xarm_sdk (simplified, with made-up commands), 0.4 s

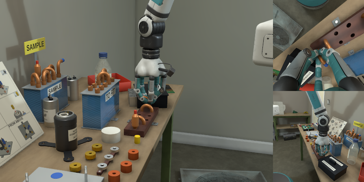R 563 -115 50, -1 0 -100, 96 29 -1, 8, tips 0 -7 145, 9 -1 146, 9 12 144, -9 12 144, -9 -2 146. Base. Camera 22 862 414, 50 -82 -29, -85 -52 1
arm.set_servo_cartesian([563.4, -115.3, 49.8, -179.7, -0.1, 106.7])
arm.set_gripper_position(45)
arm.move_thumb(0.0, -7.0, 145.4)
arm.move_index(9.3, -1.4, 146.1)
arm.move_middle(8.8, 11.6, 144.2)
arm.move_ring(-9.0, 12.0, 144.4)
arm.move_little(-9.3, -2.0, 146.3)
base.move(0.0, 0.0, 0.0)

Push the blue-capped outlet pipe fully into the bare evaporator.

arm.set_servo_cartesian([567.2, -113.6, 90.6, -179.8, 0.1, 105.0])
arm.set_gripper_position(0)
arm.move_thumb(0.0, 6.6, 136.4)
arm.move_index(-10.9, 3.6, 132.1)
arm.move_middle(-1.2, -1.1, 134.4)
arm.move_ring(0.9, -1.5, 134.1)
arm.move_little(11.6, 3.0, 131.4)
